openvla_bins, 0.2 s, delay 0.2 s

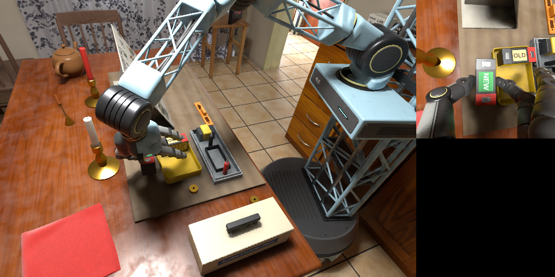R -189 45 742, -9 36 93, 97 -19 16, 36, tips 0 -31 175, 30 108 169, 0 28 177, -30 108 170. Camera 648, 7 -73 -68

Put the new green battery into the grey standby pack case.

167 119 131 128 126 126 35 128 128 128 128 127 129 128 128 128 128 127 128
